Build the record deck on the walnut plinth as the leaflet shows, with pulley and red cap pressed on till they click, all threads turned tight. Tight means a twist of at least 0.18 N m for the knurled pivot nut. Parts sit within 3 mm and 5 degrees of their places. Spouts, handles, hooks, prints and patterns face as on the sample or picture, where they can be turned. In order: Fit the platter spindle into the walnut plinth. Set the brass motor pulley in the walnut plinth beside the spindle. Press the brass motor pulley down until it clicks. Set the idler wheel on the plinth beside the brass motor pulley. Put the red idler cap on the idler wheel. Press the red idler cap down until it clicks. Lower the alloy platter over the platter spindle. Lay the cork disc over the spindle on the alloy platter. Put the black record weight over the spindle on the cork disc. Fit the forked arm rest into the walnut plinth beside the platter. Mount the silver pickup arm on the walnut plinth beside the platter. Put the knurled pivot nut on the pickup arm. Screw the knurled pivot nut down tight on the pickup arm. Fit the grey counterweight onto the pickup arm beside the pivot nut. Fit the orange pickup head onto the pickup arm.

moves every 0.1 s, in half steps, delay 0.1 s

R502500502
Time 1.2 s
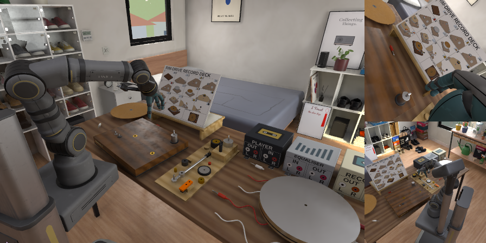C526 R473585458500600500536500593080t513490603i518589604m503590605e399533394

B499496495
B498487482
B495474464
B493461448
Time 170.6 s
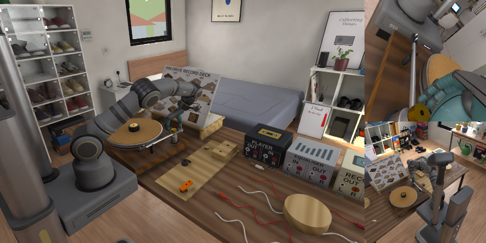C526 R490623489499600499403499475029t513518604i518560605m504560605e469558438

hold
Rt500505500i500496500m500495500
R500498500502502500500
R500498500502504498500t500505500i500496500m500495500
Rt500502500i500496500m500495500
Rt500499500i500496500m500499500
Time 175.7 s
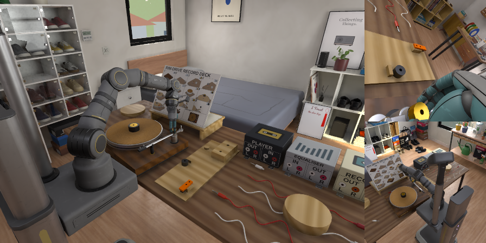C526 R490623489500600500500500400022t513522604i518557605m503556605e436553463

R500498500500362500500t500498500m500503500
R500500500500360500500i500501500m500502500
R500500502500360500500t500499500m500502500
R500500502500362500500t500499500
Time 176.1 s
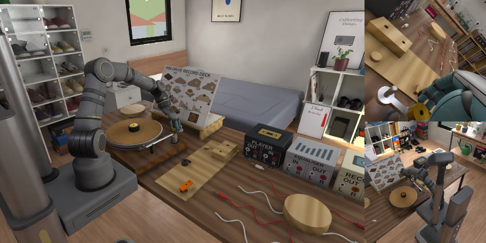C526 R490623489500600500571500429026t513520604i518560605m503559605e426541454

R498500502500362500500
R498500500500362500500t500499500
R498500500500372500500
R498500500500390500500
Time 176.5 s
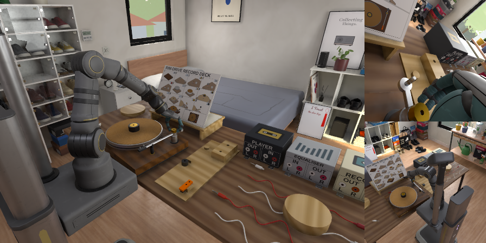C526 R490623489500600500600500501028t513519604i518560605m503560605e424532437

R498500500502408502500
R500500500502418502500
R502498498502430500500i500501500
R504498499500440498500
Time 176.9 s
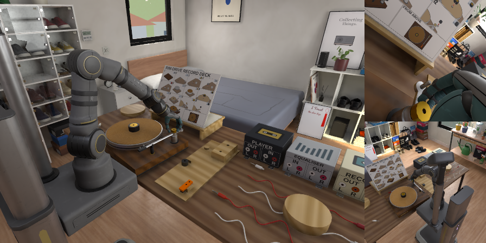C526 R489623489498600500585502553028t513519604i518560605m503560605e426530427

R504498499500446498500
R502500500500448500500e527502482
R502498500500446500500
R502498500500432500500e541506480
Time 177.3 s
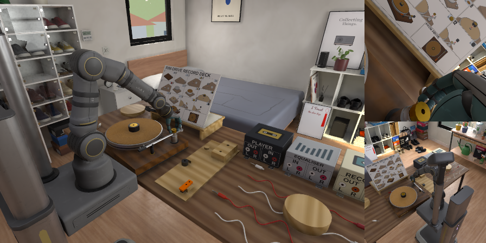C526 R489623489499600499565501576028t513519604i518561605m503560605e429529424

R502496502502414500500
R502498502504398501500
R502496502504382501500
R502498500502370500500
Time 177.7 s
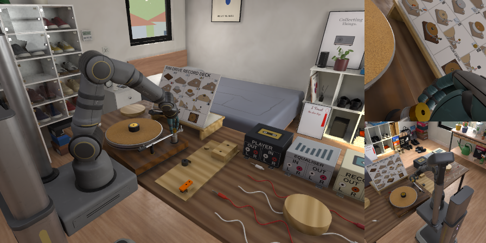C526 R489623489500600499522501597028t513519604i518561605m503560605e437531422

R502498498502364500500
R503500496500362500500
R503502496500362502500
R503502496500362502500
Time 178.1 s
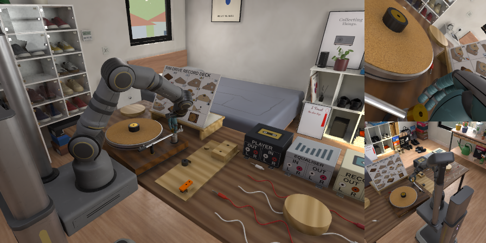C526 R490623489500600500448500585029t513519604i518561605m503560605e452537423

R503502496500362502500
R502500498500362500500
R502500498500362500500
R502500500500376500500
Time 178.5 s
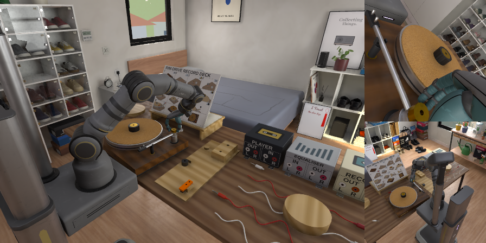C526 R490623489500600500402500522029t513519604i518561605m503560605e465550430

R500498500498416500500
R500498500498456500500
hold
hold
